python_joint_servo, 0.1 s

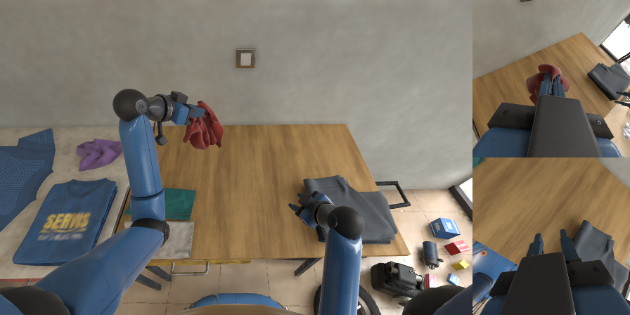R joints 10 -18 139 19 -85 -55, 426 -206 1000, 61 21 -76, 65 -69 32, 36. L joints 3 30 118 35 -99 -22, 631 117 1218, 62 -54 -57, -66 -75 0, 6. Torso joints 730. Base. Head 0 52. Camera 103 1 1650, 62 0 -78, 0 -100 0
right.servo_j([0.181, -0.312, 2.426, 0.328, -1.485, -0.965])
right.gripper.move(0.036)
left.servo_j([0.049, 0.521, 2.053, 0.612, -1.736, -0.388])
left.gripper.move(0.006)
torso.move(0.730)
base.move(0.000, 0.000, 0.000)
head.move(-0.001, 0.902)

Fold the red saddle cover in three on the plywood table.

right.servo_j([0.180, -0.313, 2.427, 0.327, -1.484, -0.964])
left.servo_j([0.049, 0.520, 2.054, 0.612, -1.737, -0.388])
left.gripper.move(0.003)
head.move(-0.003, 0.903)
